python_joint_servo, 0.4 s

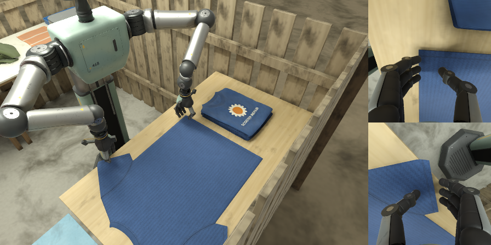R joints 92 47 -122 133 -65 -19 25, 332 -212 43, -1 0 -100, -84 55 1, 39, tips 0 -29 145, 23 28 146, 0 28 146, -23 28 146. L joints 97 49 -124 121 -63 -11 -17, 407 247 47, 0 1 -100, 100 9 0, 36, tips 0 27 145, 23 -26 147, 0 -26 147, -23 -26 147. Torso joints 762. Base. Camera 1139 -469 1056, -50 48 -72, 71 71 -2
right.servo_j([1.606, 0.812, -2.133, 2.314, -1.143, -0.325, 0.428])
right.gripper.move(0.039)
right.move_thumb(0.000, -0.029, 0.145)
right.move_index(0.023, 0.028, 0.146)
right.move_middle(0.000, 0.028, 0.146)
right.move_ring(-0.023, 0.028, 0.146)
left.servo_j([1.688, 0.848, -2.162, 2.110, -1.096, -0.187, -0.290])
left.gripper.move(0.036)
left.move_thumb(0.000, 0.027, 0.145)
left.move_index(0.023, -0.026, 0.147)
left.move_middle(0.000, -0.026, 0.147)
left.move_ring(-0.023, -0.026, 0.147)
torso.move(0.762)
base.move(0.000, 0.000, 0.000)

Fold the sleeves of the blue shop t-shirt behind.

right.servo_j([1.596, 0.811, -2.136, 2.259, -1.122, -0.316, 0.268])
right.gripper.move(0.040)
right.move_thumb(0.000, -0.030, 0.145)
left.servo_j([1.655, 0.843, -2.170, 2.083, -1.070, -0.209, -0.313])
